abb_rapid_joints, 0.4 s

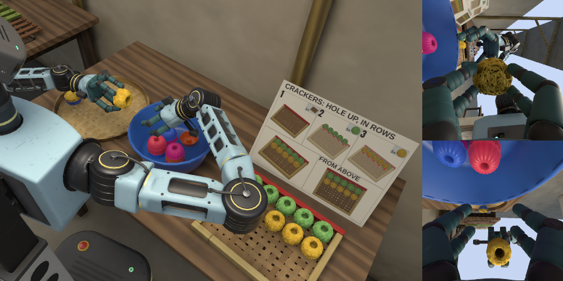R joints 73 83 -71 128 -56 59 39, 376 -150 181, 4 73 -68, -100 6 0, 55, tips 19 -36 131, 19 35 131, -19 35 131, -19 -35 131. L joints 48 54 -65 121 -20 32 -93, 370 -31 231, -6 -99 9, 0 9 100, 39, tips 19 27 131, 19 -28 131, -19 -28 131, -19 29 131. Torso joints 595. Base. Camera -223 -549 908, 62 22 -75, 40 -91 6
T_ROB_R: MoveAbsJ [73.2,83.2,-71.0,128.4,-55.7,59.3,39.4], vmax, fine, tool0;
T_ROB_R: g_MoveTo 54.8;
T_ROB_R: Set_thumb [19.0,-35.9,131.4];
T_ROB_R: Set_index [18.6,35.2,131.1];
T_ROB_R: Set_middle [-18.6,34.8,130.7];
T_ROB_R: Set_ring [-18.6,-34.9,130.7];
T_ROB_L: MoveAbsJ [47.7,54.2,-65.2,121.3,-20.4,32.1,-93.2], vmax, fine, tool0;
T_ROB_L: g_MoveTo 38.9;
T_ROB_L: Set_thumb [19.0,27.0,130.5];
T_ROB_L: Set_index [18.6,-28.1,130.8];
T_ROB_L: Set_middle [-18.6,-28.1,131.1];
T_ROB_L: Set_ring [-18.6,28.7,131.1];
Set_torso [595.5];
Set_base [0.0,0.0,0.0];

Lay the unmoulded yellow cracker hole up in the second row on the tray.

T_ROB_R: MoveAbsJ [66.9,86.0,-71.2,129.9,-32.9,46.1,19.4], vmax, fine, tool0;
T_ROB_R: g_MoveTo 55.1;
T_ROB_R: Set_thumb [18.9,-35.8,131.4];
T_ROB_R: Set_index [18.6,34.7,131.1];
T_ROB_R: Set_middle [-18.6,34.4,130.7];
T_ROB_R: Set_ring [-18.6,-34.4,130.6];
T_ROB_L: g_MoveTo 24.5;
T_ROB_L: Set_thumb [18.8,19.4,128.9];
T_ROB_L: Set_index [18.6,-15.7,128.2];
T_ROB_L: Set_middle [-18.6,-15.9,128.4];
T_ROB_L: Set_ring [-18.6,15.3,128.1];
Set_base [-0.2,0.1,0.0];
